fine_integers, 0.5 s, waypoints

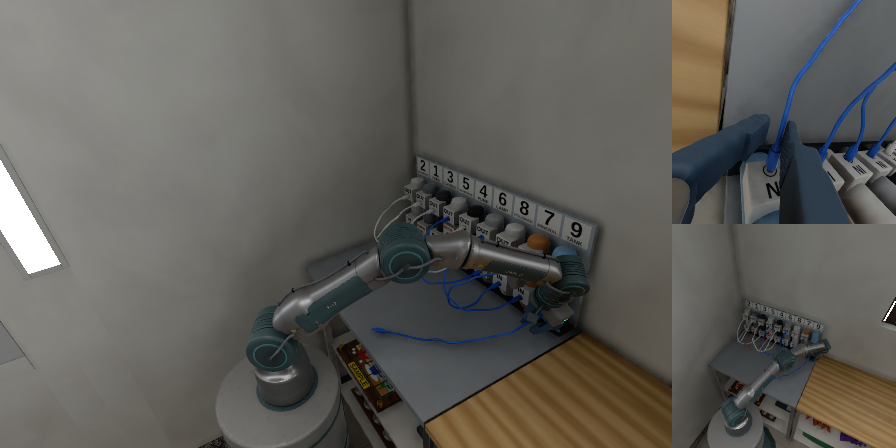R 681 -229 60, 11 41 -91, 0 91 41, 19. Base. Camera -55 -765 867, 33 82 -48, 89 -43 -13
68075,-22918,6028,402,29646,6392,1916,0,0,0

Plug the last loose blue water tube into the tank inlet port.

68337,-22870,6000,372,29590,6392,616,-18,3,-1
